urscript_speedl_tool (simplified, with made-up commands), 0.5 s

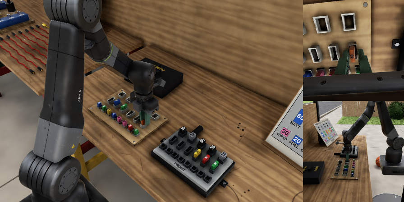R -31 748 776, 0 100 0, 71 0 -70, 18. Base. Camera 795, 0 64 77, 100 1 0

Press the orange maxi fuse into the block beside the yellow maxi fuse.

speedl(in_tool([0.000, 0.001, -0.036, 0.00, 0.00, 0.00]), a=5)
rq_move(255)
set_base([0.000, 0.000, 0.000])
